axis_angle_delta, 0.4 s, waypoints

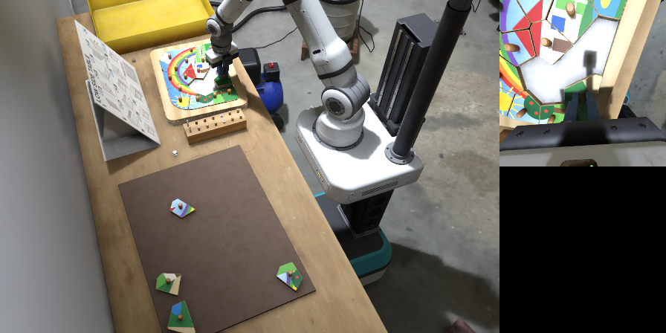R 316 -416 921, 1 0 -100, -96 -26 0, 11. Base. Camera 652 827 2078, -20 -56 -80, -94 34 -1

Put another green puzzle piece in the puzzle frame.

position: -0.2 0.3 -1.3; rotation: -0.88 -0.45 0.11 0.1; gripper: 0.0
